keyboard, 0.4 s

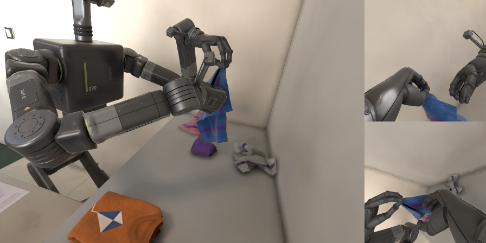R 101 144 632, -5 -5 100, 92 39 7, 34, tips 15 22 125, 21 71 125, 4 71 125, -12 72 122, -28 74 109. L 140 82 694, 43 82 -38, -61 57 55, 0, tips 15 -48 121, 21 -56 125, 4 -59 125, -13 -53 122, -28 -55 109. Base. Camera 1304, 4 40 92, 100 -9 0

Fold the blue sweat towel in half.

R> w4 x1
